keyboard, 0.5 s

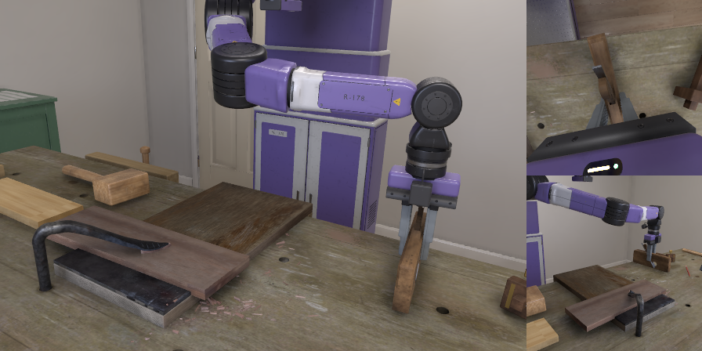R 275 382 707, 0 100 0, 91 0 -41, 25. Camera 436, 1 33 94, 100 -2 0

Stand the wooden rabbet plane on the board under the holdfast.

> a1 r51 x25
